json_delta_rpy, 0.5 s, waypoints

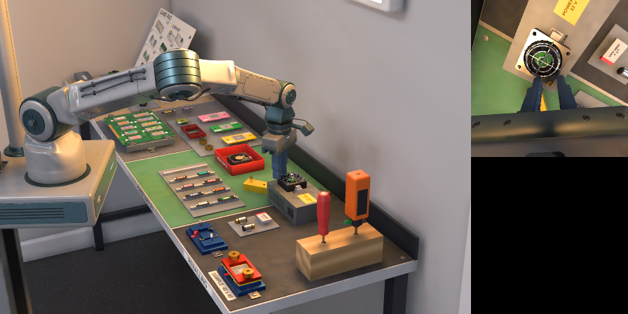R 627 107 92, 0 1 -100, -52 -86 -1, 22. Base. Camera 556 -1690 943, -2 91 -41, 100 1 -3

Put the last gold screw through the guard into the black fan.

{"arm": {"position": {"x": -15.8, "y": 18.1, "z": 31.0}, "rotation": {"roll": 0.0, "pitch": 0.0, "yaw": 2.5}}, "base": {"forward": -0.1, "left": 0.0, "turn_left": 0.0}}
